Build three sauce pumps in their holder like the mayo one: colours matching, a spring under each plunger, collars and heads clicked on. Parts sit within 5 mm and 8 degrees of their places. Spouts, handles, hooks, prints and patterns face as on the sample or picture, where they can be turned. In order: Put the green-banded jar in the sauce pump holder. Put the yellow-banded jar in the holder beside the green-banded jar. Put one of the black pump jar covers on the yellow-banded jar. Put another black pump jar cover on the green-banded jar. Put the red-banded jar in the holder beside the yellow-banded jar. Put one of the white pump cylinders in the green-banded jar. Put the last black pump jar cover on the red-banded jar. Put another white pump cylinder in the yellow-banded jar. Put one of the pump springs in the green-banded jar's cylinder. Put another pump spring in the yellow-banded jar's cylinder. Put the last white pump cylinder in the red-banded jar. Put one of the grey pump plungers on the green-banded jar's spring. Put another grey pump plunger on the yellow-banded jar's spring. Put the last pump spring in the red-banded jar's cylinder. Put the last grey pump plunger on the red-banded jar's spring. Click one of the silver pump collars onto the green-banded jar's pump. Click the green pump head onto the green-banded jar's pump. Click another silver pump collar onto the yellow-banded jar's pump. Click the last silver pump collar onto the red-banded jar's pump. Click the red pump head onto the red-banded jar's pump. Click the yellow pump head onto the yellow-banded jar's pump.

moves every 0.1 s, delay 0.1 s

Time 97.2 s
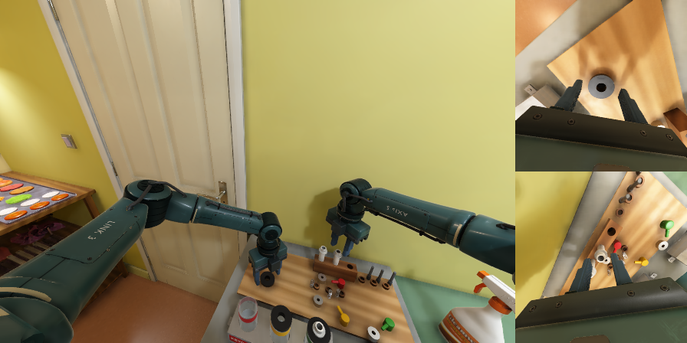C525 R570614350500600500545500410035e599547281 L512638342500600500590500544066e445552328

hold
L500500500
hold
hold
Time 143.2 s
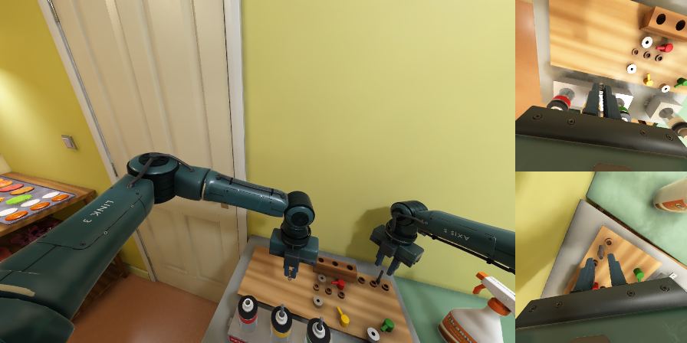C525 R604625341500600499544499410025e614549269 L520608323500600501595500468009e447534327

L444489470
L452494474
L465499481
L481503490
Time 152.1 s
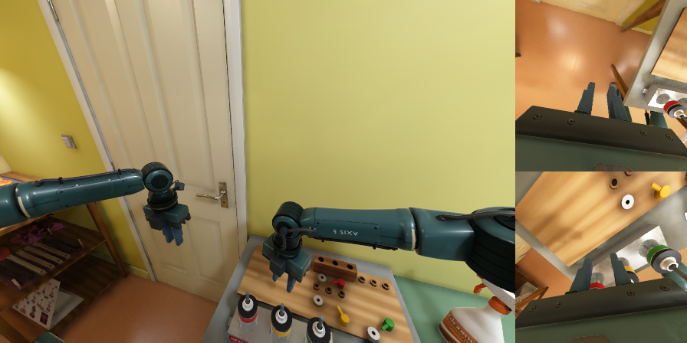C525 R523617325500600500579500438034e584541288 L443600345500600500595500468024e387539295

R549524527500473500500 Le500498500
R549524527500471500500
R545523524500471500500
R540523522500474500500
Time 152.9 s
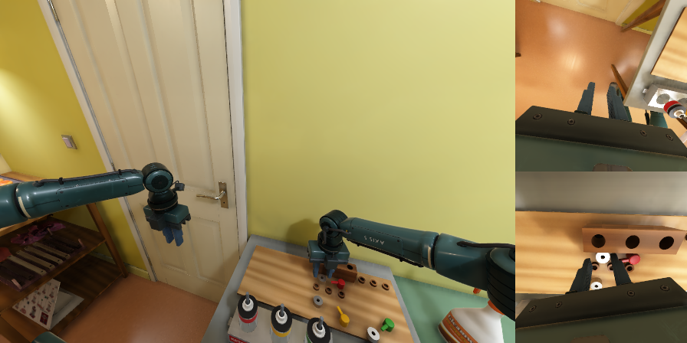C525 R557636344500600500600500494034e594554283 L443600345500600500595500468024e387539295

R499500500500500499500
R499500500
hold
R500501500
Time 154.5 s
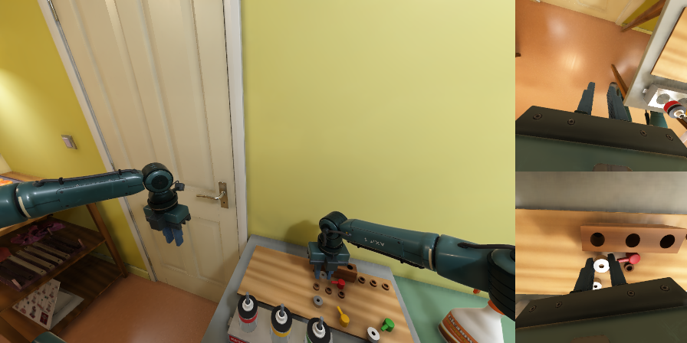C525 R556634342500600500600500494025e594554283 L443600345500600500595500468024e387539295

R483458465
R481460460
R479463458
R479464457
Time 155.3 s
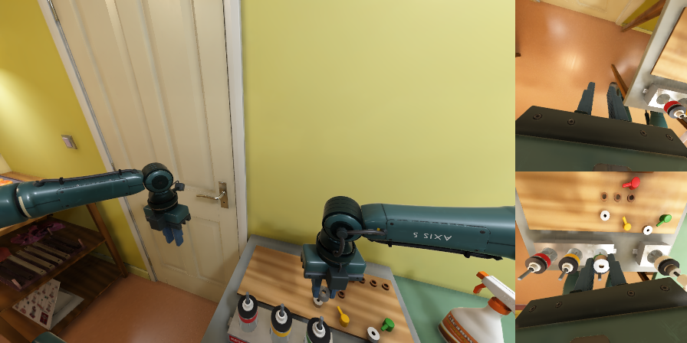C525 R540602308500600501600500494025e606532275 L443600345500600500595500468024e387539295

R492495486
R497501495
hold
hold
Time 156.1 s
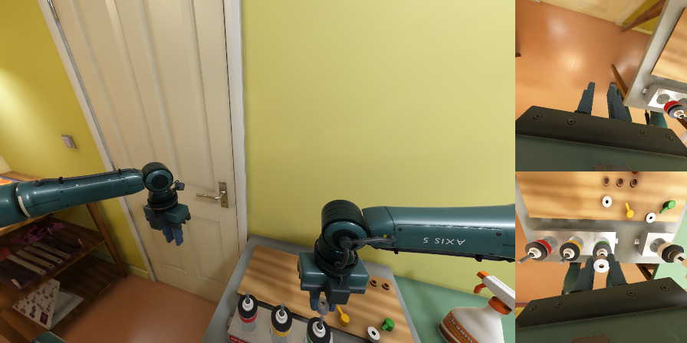C525 R537601301500600500600500494025e606530275 L443600345500600500595500468024e387539295

R500511494
R500510497
R500508500
R500506501
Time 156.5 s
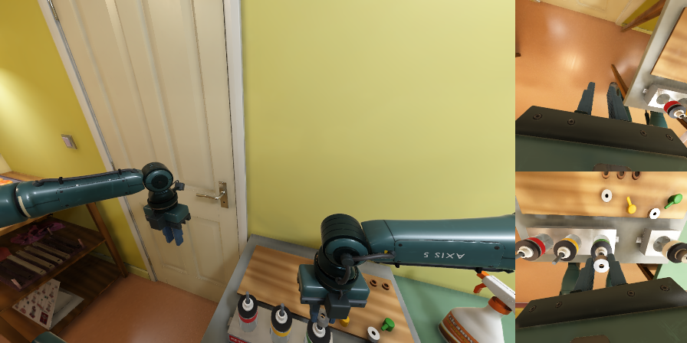C525 R537605300500600500600500494025e606532275 L443600345500600500595500468024e387539295

R500505500
hold
hold
hold
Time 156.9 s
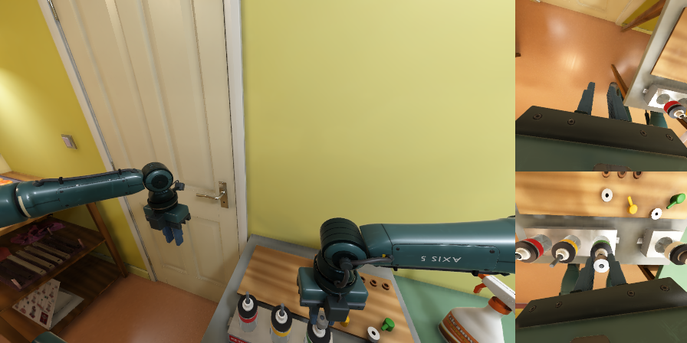C525 R537607300500600500600500494025e606533275 L443600345500600500595500468024e387539295

R500508500505501500500
R500516499509501500500
R500513498507500500500
R500506499
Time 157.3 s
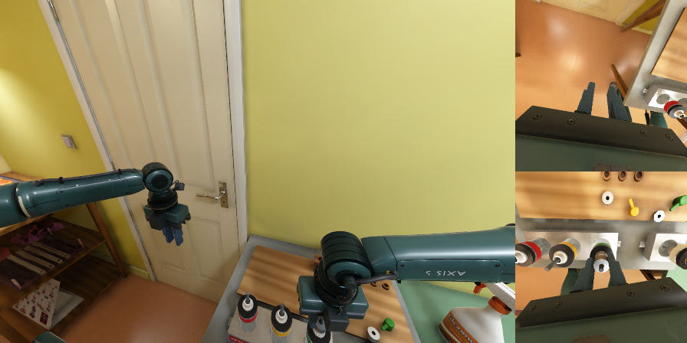C525 R537611299500600507600500494025e606534275 L443600345500600500595500468024e387539295

R500502501
R500502502
R500502502498500500500
R500503500495500500500
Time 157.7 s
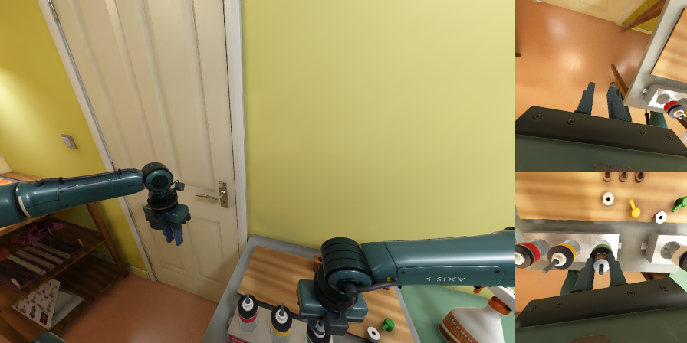C525 R537613300500600508600500494025e606535275 L443600345500600500595500468024e387539295

R500506499494500500500
R500509500495500500500
R500510500497500500500
R500512500
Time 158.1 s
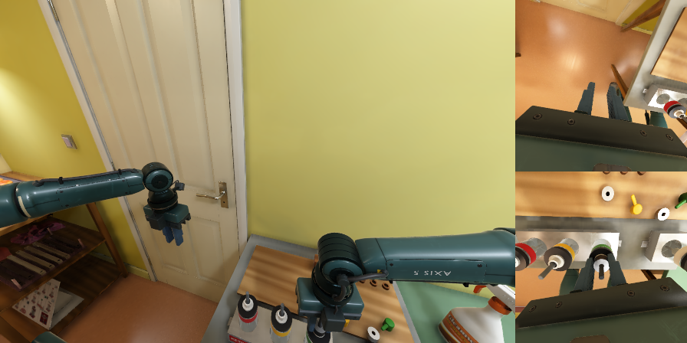C525 R537615300500600501600500494025e605537276 L443600345500600500595500468024e387539295

R501513499
R501513499
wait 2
R501507499
R501502499
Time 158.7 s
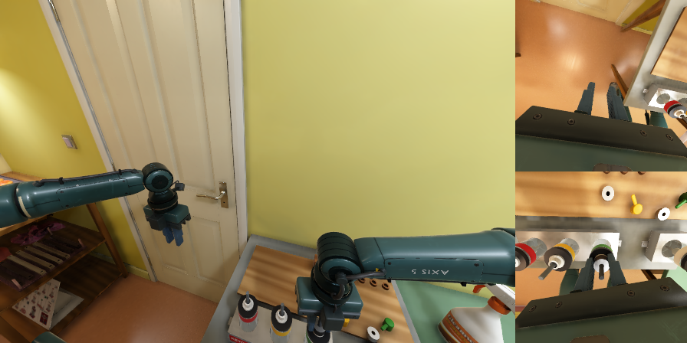C525 R537615300500600501600500494025e605538277 L443600345500600500595500468024e388539295

R500500500
R500500500500500500515
hold
hold
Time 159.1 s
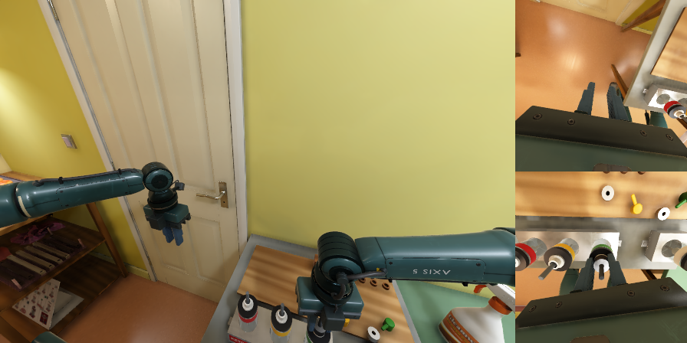C525 R537614300500600500600500494027e605537276 L443600345500600500595500468024e387539295

hold
R500498500
R501486500
R502471500e503481495
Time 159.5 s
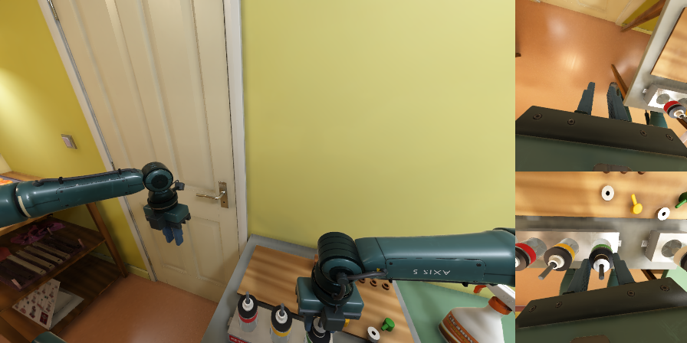C525 R537614300500600500600500494040e606536276 L443600345500600500595500468024e387539295

R505455501e505473491
R511451503499502500500e511474486
R524472505499512500500
R536500508500524500500
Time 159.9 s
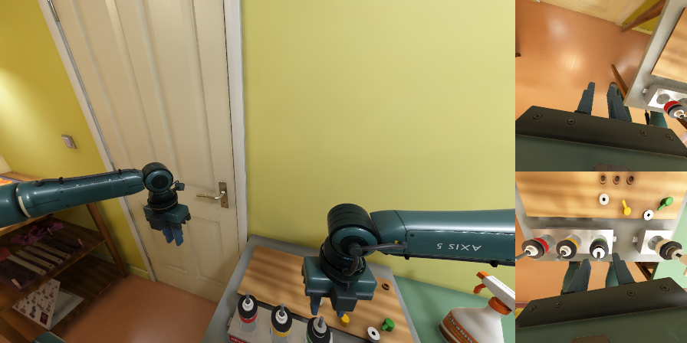C525 R539597300500600500600500493040e608528272 L443600345500600500595500468024e388539295

R544522510500529500500
R547533510500529500500
R548536510500528500500
R548537510500527500500
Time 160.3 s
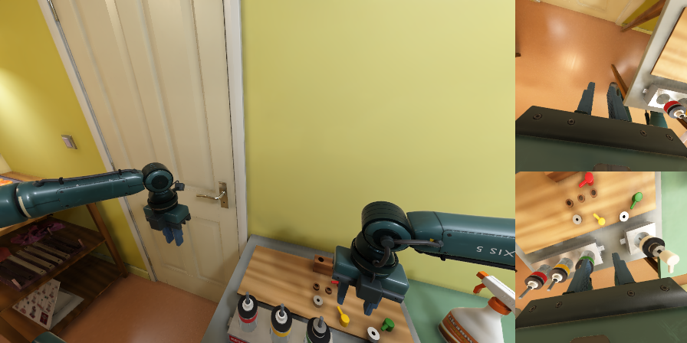C525 R560606305500600500587500450040e621534260 L443600345500600500595500468024e387539295

R548536511500527500500e513515484
R547536511500528499500
R544534510500528499500
R539533508500526500500
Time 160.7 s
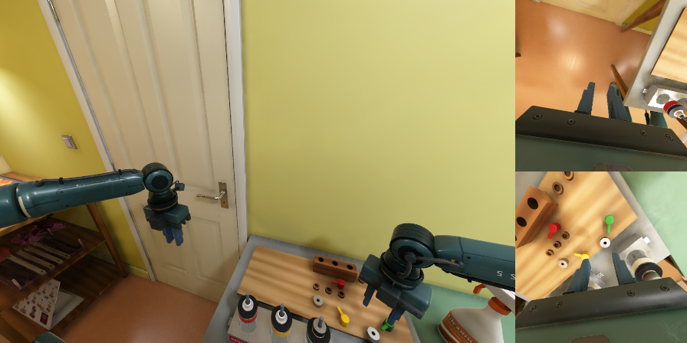C525 R578620309500600500563500422040e625539255 L443600345500600500595500468024e387539295

R528531506501517500500
R516527503
R507516502
hold
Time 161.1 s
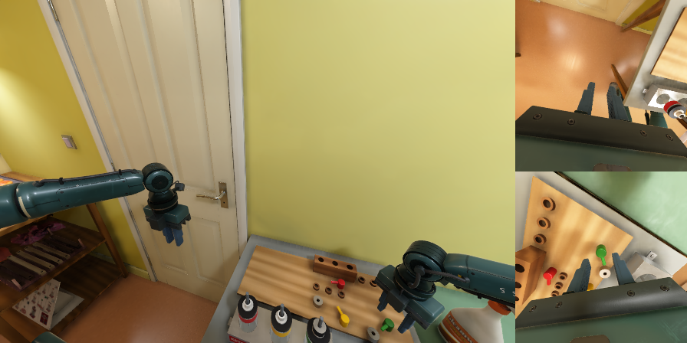C525 R591634311500600500541500409040e627547253 L443601345500600500595500468024e387539295

hold
hold
hold
R500508500
R501516500
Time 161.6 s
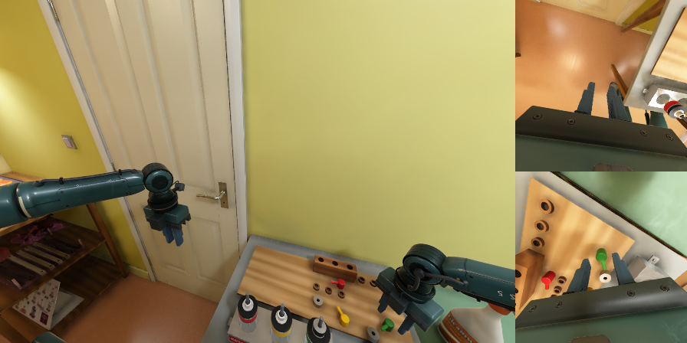C525 R591634312500600500542500409040e627547253 L443601345500600500595500468024e387539295

R501518499
R500515500500500500469
R500509500
hold
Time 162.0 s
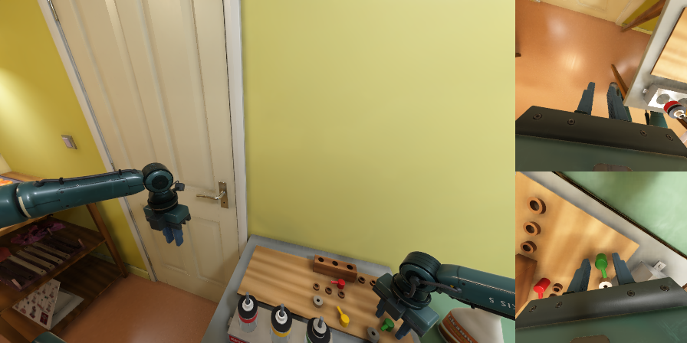C525 R591641312500600500542500409036e626550254 L443601345500600500595500468024e387539295

hold
hold
hold
R499497500
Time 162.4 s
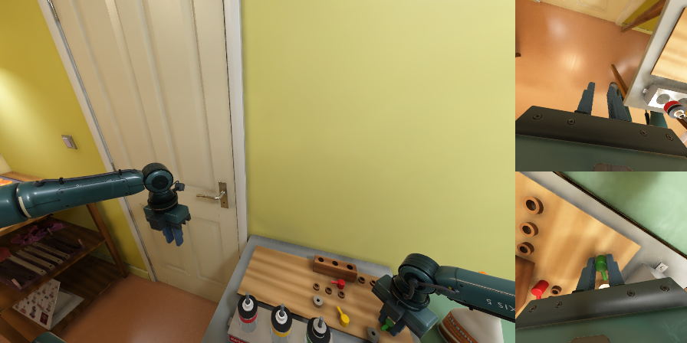C525 R591642312500600500542500409020e626551254 L443601345500600500595500468024e387539295

R496485499
R490471498500499500500
R476462495499493500500e500479503
R462458493499485500500
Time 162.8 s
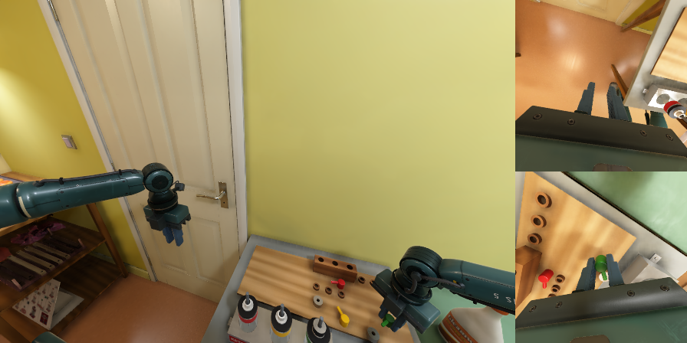C525 R588633311500600500543501410020e626548253 L443601345500600500595500468024e387539295

R454460491500477500500
R450463489500472500500
R447465489500472500500
R446466489499473500500
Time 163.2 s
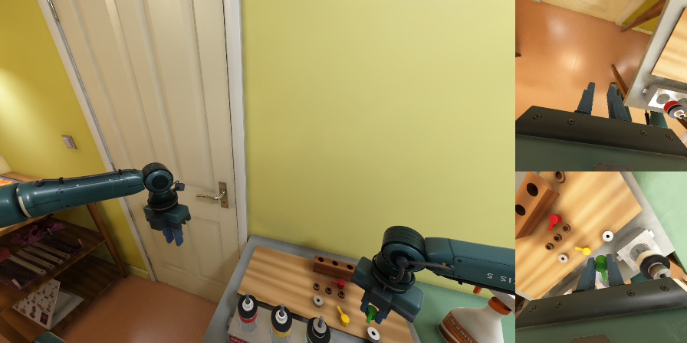C525 R568616307500600500572500431020e623539258 L443600345500600500595500468024e387539295

R448469489499471500500
R451472490500469501500e475484523
R459479492500480501500e475484520
R468486494500493500500e480491516
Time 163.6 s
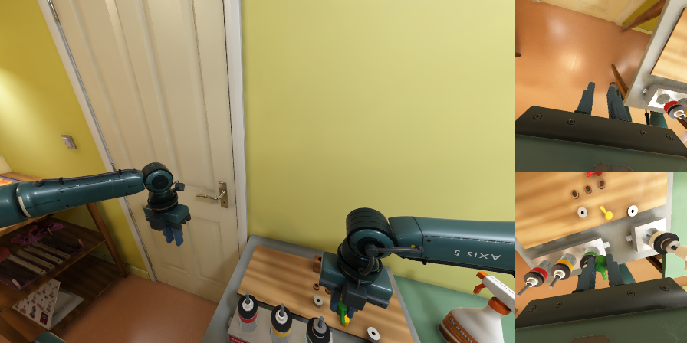C525 R546603302500600500594500467020e613532268 L443600345500600500595500468024e387539295

R482493497e489497509
Re498500502
R500500500
hold
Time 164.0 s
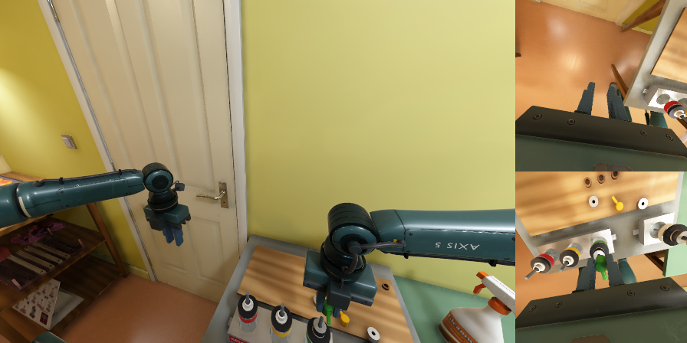C525 R539600301500600500595500469020e608529273 L443600345500600500595500468024e387538295

R500500500
R497502498
R494505495
R494507495500501500500
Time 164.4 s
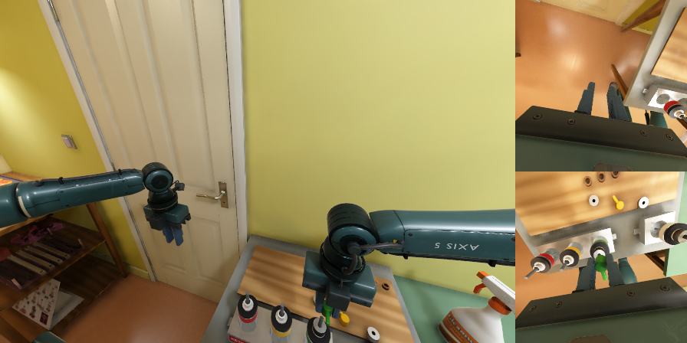C525 R538601300500600500595500469020e608529273 L443600345500600500595500468024e387539295

R495508497
R498510499
R500512500
R500513500
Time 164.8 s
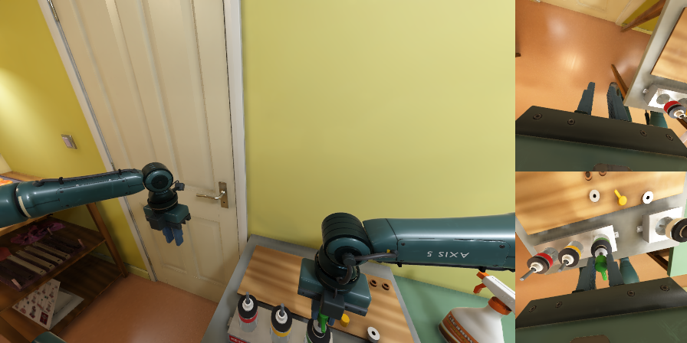C525 R537604300500600500595500468020e606531275 L443600345500600500595500468024e387539295

R500516500
R501515499
R502514498
hold
R502513499
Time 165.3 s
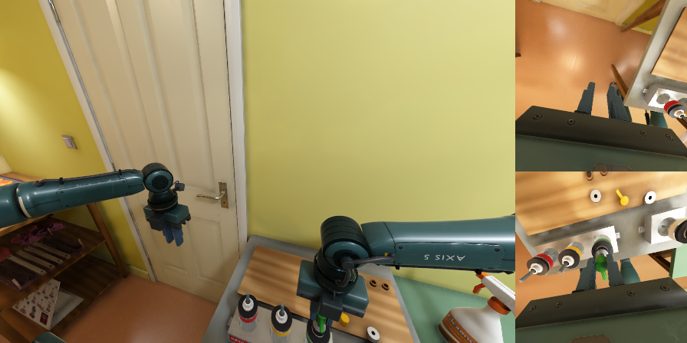C525 R536605300500600501595501468020e606532275 L443600345500600500595500468024e388539295

R502513499
R502516499
R502519499
hold
hold
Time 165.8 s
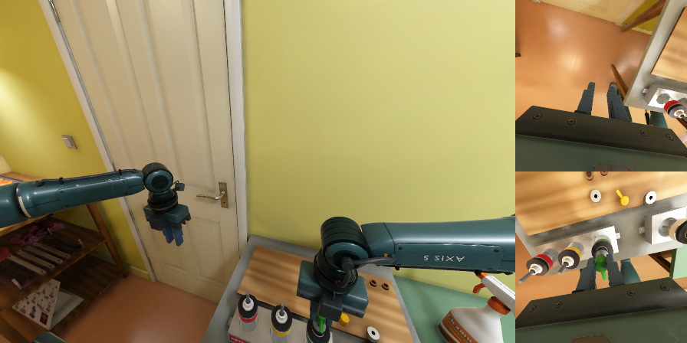C525 R536606300500600501595501468020e606533276 L443600345500600500595500468024e388539296

hold
R502509499
R502502499
R501501499
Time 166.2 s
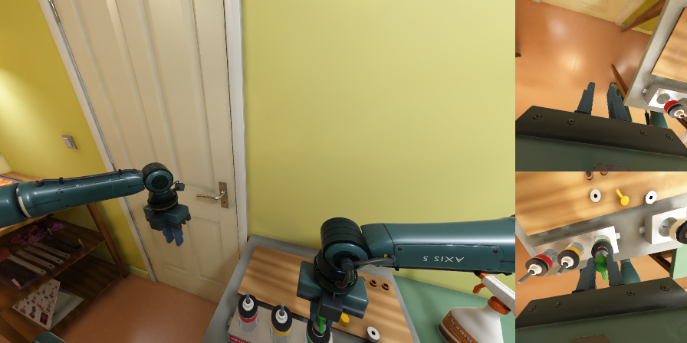C525 R536606300500600501595500468020e606533275 L443600345500600500595500468024e388539295

R501501499499500500515
hold
R501501500500500500500
hold
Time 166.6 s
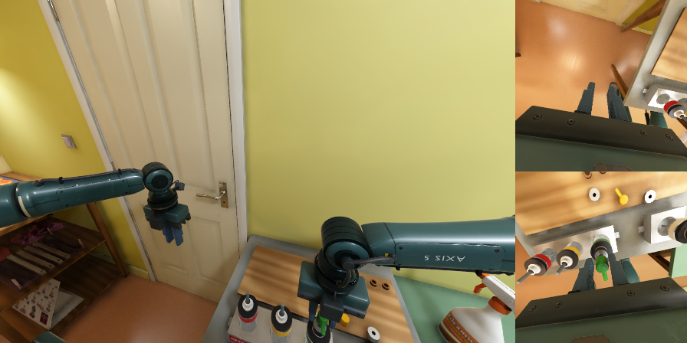C525 R537606299500600500595500468033e606533275 L443600345500600500595500468024e387539295

R500497500
R503485501
R510473502500500500509e508483490
R530479505
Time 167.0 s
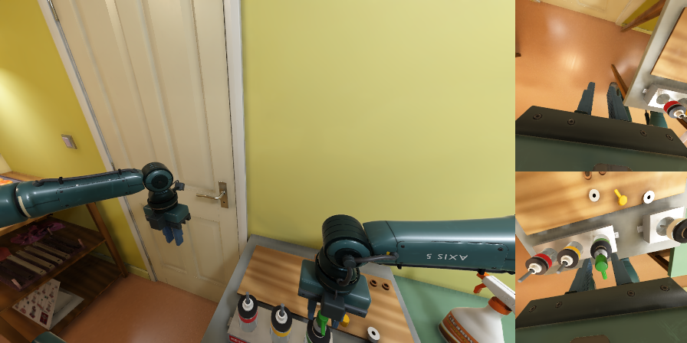C525 R538602300500600500595500468035e608529273 L443600345500600500595500468024e387538295

R549493509
R557512510
R556526510
R551538509
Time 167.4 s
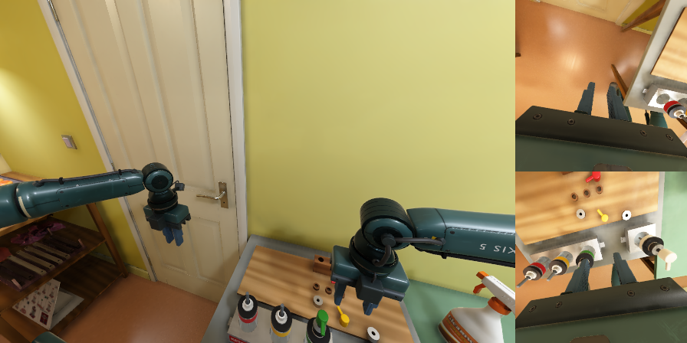C525 R558602303500600500595500468044e621533260 L443600345500600500595500468024e387539295

R544546509e514520484
R533553507e506522494
R523557504e502525499
R513551502
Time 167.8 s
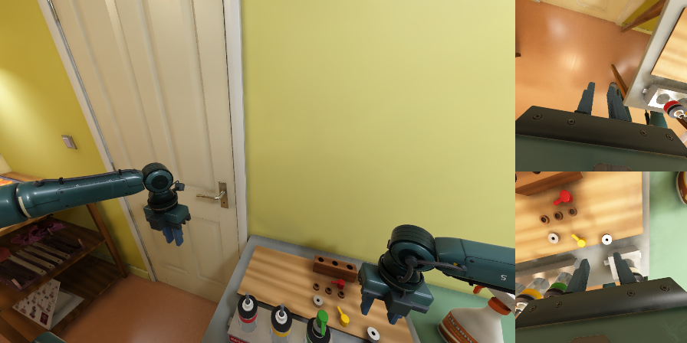C525 R574620306500600500595500468044e625541255 L443601345500600500595500468024e387539295

R505538501
R501519501
R500507500
hold
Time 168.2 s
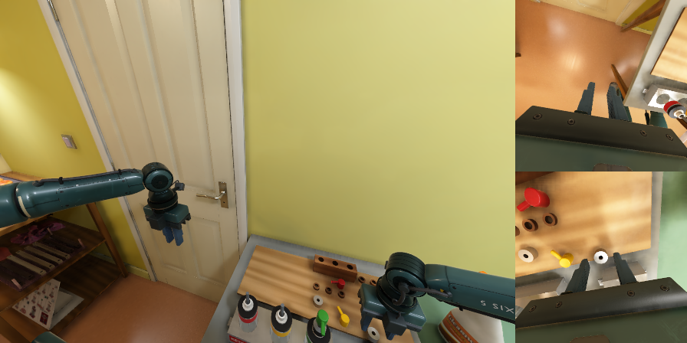C525 R578636307500600500595500468044e624548256 L443600345500600500595500468024e387539295

hold
R500506500
R500512500
R499514499
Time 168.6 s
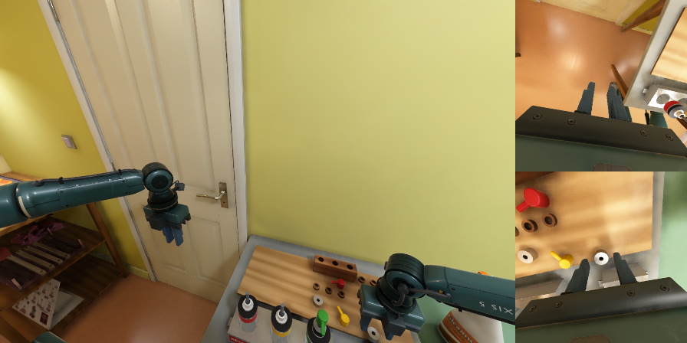C525 R578637307500600500595500468044e624548257 L443600345500600500595500468024e387539295

R499511500500500500468
R500507500
hold
hold
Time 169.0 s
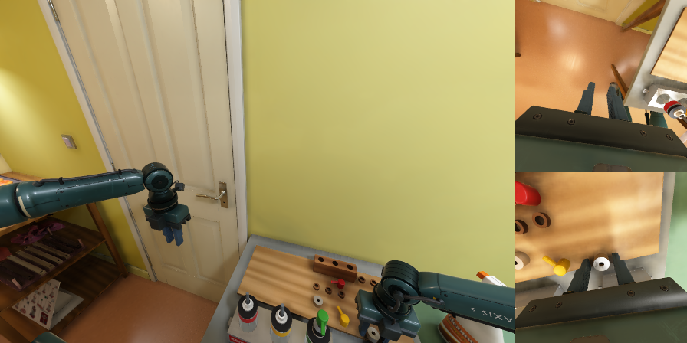C525 R578642307500600500595500468035e623551258 L443600345500600500595500468024e387539295

hold
hold
R500497500
R498484500
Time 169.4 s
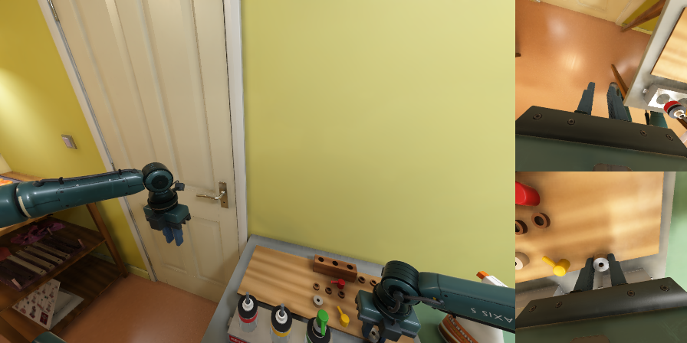C525 R578642307500600500595500468025e623551258 L443600345500600500595500468024e387539295

R495469500
R486456501
R475448501e495474507
R464449501e488472515
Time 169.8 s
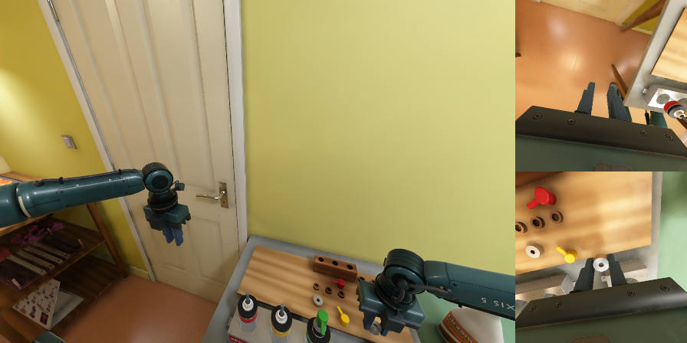C525 R575630307500600500595500468025e624546257 L443600345500600500595500468024e387539295

R456455500e482478521 Le500499500
R449462500e475483527
R445466501e471483529
R443469502e465483530
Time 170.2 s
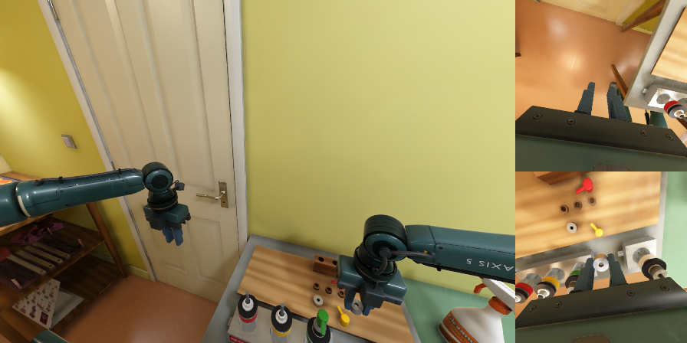C525 R557610307500600500595500468025e617535265 L443600345500600500595500468024e387538295

R443471502
R442475501
R444481501
R456497501
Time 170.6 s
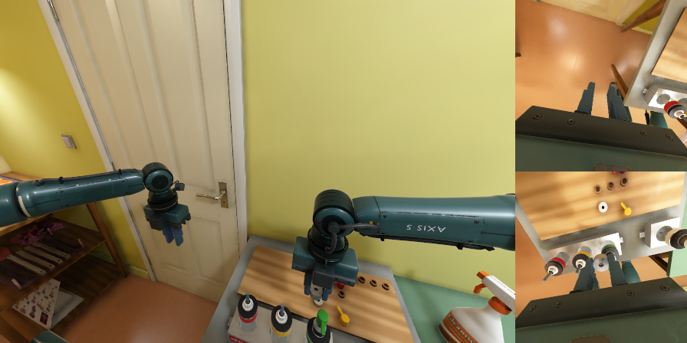C525 R532597308500600500595500468025e600529278 L443600345500600500595500468024e387538295

R472512501
R487514500
R497507501
hold
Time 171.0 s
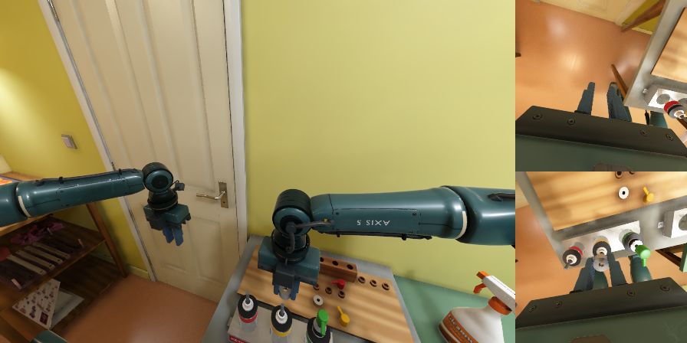C525 R518599308500600500595500468025e589530284 L443600345500600500595500468024e387538295

R501501500
hold
hold
R498505495
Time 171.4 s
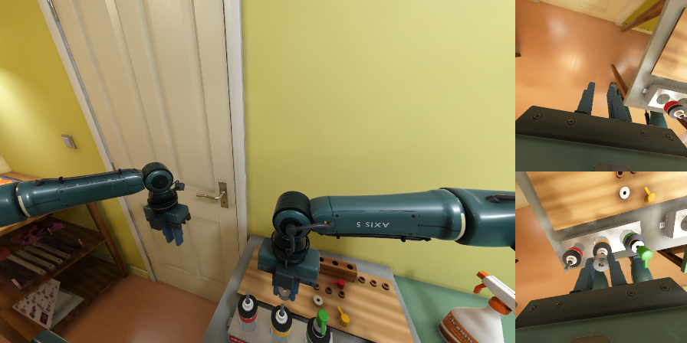C525 R518599308500600500595500468025e589530285 L443600345500600500595500468024e387538295

R497510492
R497512492
R498511495
R499510497
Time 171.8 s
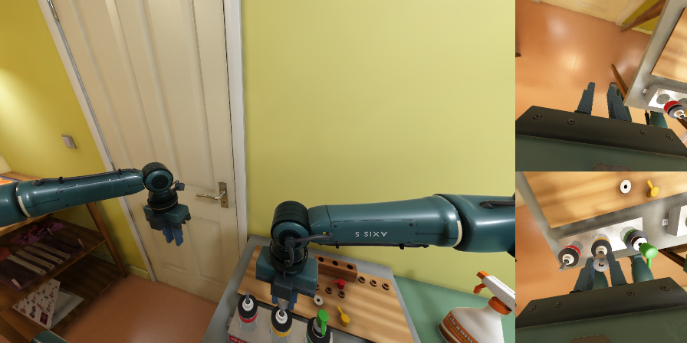C525 R517604305500600500595500468025e588532285 L443600345500600500595500468024e387538295

R499508499
R500506500
R500505501
hold
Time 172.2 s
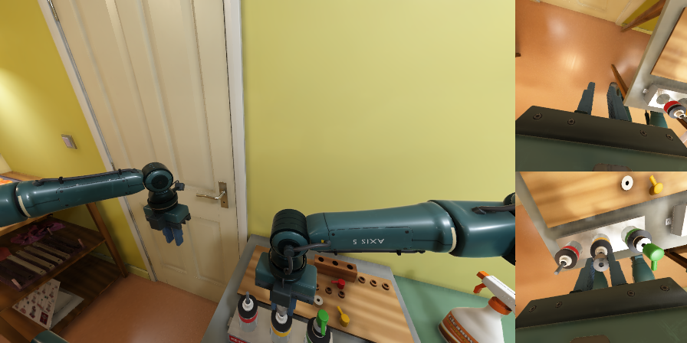C525 R517607305500600500595500468025e588534285 L443600345500600500595500468024e387538295

R500501500
hold
hold
R500508499505499498500
R500515499509499497500
